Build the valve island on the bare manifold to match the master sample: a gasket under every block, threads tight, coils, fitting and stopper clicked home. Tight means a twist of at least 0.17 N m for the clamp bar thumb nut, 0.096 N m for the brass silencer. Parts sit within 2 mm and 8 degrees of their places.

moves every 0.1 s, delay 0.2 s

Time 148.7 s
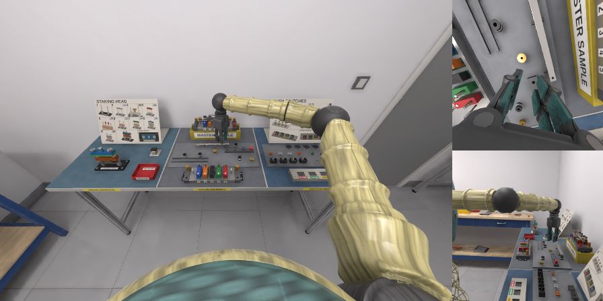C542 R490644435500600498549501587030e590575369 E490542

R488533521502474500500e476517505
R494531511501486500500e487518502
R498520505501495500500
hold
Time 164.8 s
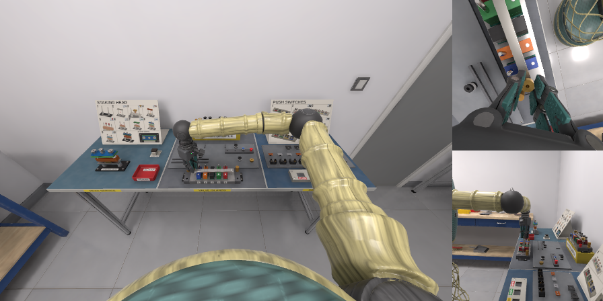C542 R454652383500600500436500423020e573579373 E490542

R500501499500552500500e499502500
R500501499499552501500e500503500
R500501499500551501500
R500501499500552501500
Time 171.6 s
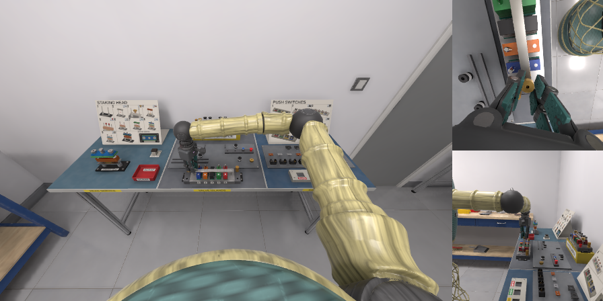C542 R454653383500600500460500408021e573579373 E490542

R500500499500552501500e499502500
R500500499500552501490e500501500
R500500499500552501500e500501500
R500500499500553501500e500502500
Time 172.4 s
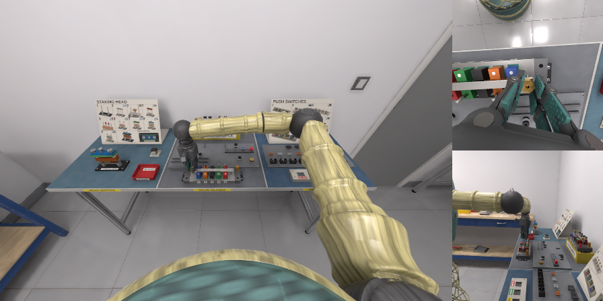C542 R454652382500600500409500542020e573579373 E490542

R501500499500552501500
R501500499500552500500
R501500499500552500500
R500500499500552500500
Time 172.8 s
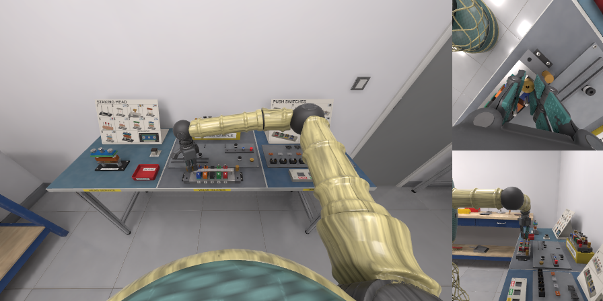C542 R454652383500600500466500594020e572574373 E490542

R500501499500552500500
R501501499500551500500
R501501499500553501500
R501501499500552501500
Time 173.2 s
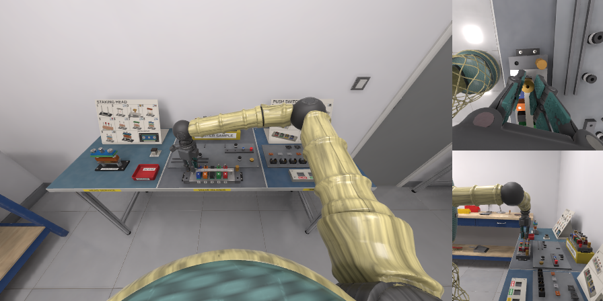C542 R454652383500600500542500591020e571569373 E490542

R501501499499552500500
R500501499499552500500
R500501499500552500500
R500501499500552500500e514572504
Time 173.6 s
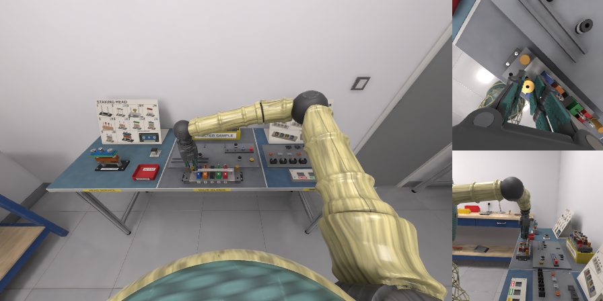C542 R454652383500600500594500535020e570563372 E490542

R501501499500552500500
R501501499499560502500
R501501499499560502500
R500501499500555501500
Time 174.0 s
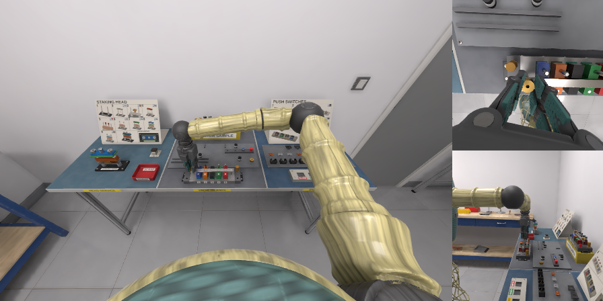C542 R454652382501600500593499464020e571573372 E490542

R500501499500553501500
R500501499500542501510
R501501499500521500508
R500500500500506500500
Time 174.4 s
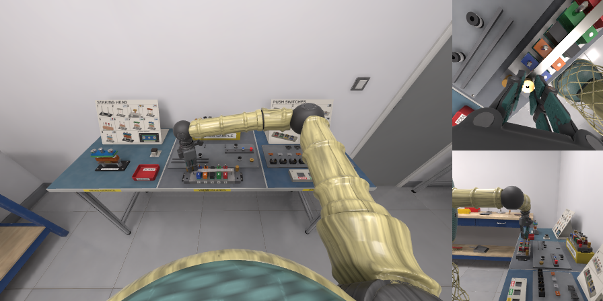C542 R454652383500600500537500407021e572574373 E490542

hold
R500500500500490500500
R500500500500470500500
R500500500500455500500
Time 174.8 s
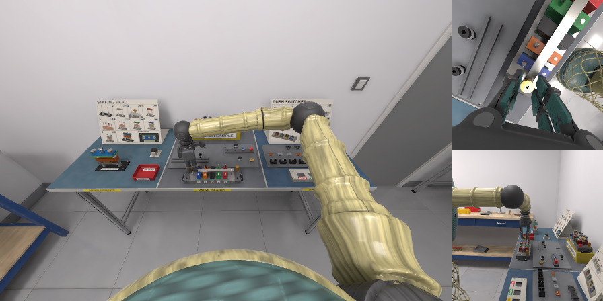C542 R454653382500600500528500404028e572573373 E490542

R500499500500450499500
R500499499501449499500
R499500499500449500500
R499500500500448500500
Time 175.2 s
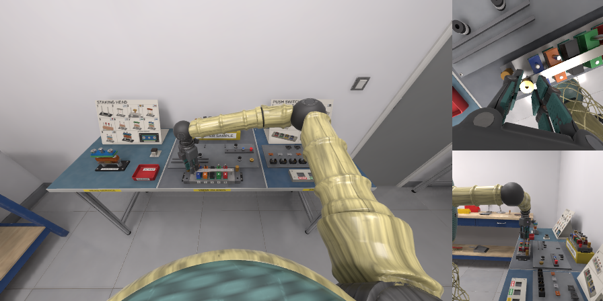C542 R454653383500600500581500441028e571570373 E490542

R500499500500449499500
R500499500500449499500
R499500500500449500500e510552502
R500500500500450500500
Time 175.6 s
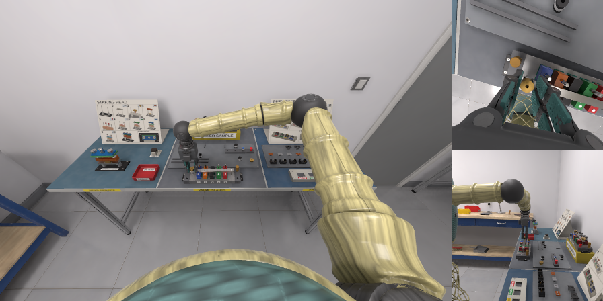C542 R454653382500600500599500514028e570566373 E490542

R503503501500445499500
R500501500501447499500
R498499498501449500500
R499499499500449500500
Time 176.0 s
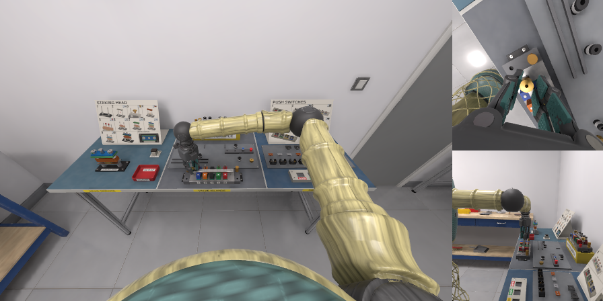C542 R454653382500600500562500579028e572577372 E490542

R501499501500450499500
R501500501500449499500
R499500499500449499500
R499499499500449500500
